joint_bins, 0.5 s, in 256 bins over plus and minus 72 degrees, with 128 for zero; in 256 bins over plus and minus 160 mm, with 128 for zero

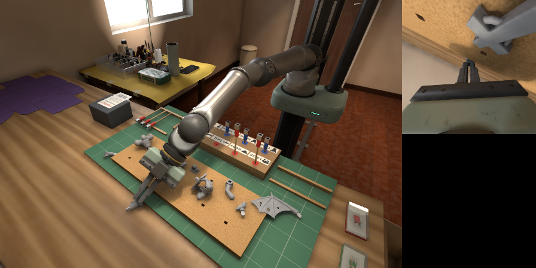R joints 17 81 38 26 -65 31 -5, 933 -177 30, 74 -24 -62, -13 86 -49, 5. Torso joints 449. Base. Camera 1122 138 491, -66 -44 -61, -56 83 0

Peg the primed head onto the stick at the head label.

131 119 128 138 130 131 130 15 128 128 128 128
